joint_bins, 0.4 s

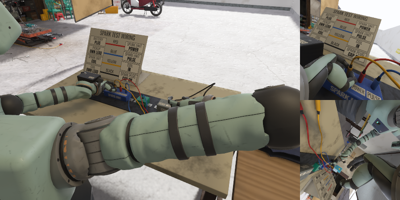R joints 69 125 -95 110 4 73 -46, 408 -426 181, 92 31 -26, -32 95 0, 36, tips 12 15 104, 18 64 105, 3 64 105. L joints 76 11 -59 53 23 -29 128, 696 -135 45, 25 -84 -48, -96 -28 0, 0, tips 17 -32 87, 16 -47 91, 5 -38 53. Torso joints 188. Base. Camera -166 -334 572, 82 2 -57, 3 -100 1

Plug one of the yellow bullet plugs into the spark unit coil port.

128 129 128 130 128 127 128 115 128 128 128 128 128 128 128 128 128 127 129 129 131 127 127 129 0 128 127 129 128 129 128 128 128 128 128 128 128 128
